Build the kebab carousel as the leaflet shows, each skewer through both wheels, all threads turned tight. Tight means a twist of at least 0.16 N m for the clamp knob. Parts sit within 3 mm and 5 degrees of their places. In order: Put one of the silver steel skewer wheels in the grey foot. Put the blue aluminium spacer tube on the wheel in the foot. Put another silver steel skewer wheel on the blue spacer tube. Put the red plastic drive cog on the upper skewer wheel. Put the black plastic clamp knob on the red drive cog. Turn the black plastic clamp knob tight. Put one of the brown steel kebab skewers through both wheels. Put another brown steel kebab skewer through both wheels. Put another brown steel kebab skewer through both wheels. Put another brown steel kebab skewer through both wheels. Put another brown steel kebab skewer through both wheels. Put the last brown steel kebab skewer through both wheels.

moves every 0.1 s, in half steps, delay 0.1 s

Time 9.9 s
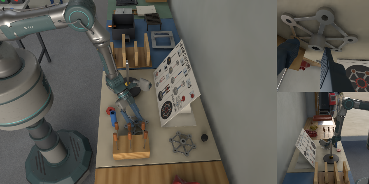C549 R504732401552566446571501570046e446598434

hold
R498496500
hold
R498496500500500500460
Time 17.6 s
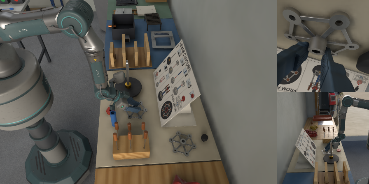C549 R501733429569570516478500597027e444592420

R475432506500494500500
R453420512500490500500
R436412518500488500500
R430414524500486500500
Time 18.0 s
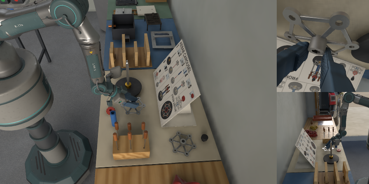C549 R495719431568570519473500596027e439576419

R429416532500486500500
R432414536500486500500
R438412543500484500500
R447408549500482500500
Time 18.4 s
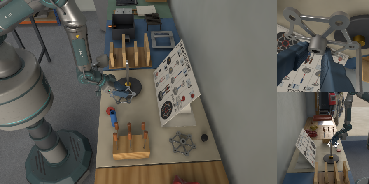C549 R481701437566571525464500593027e429559422

R461408557500482500500
R474408564500482500500
R492410572500482500500
R509414575502480500500
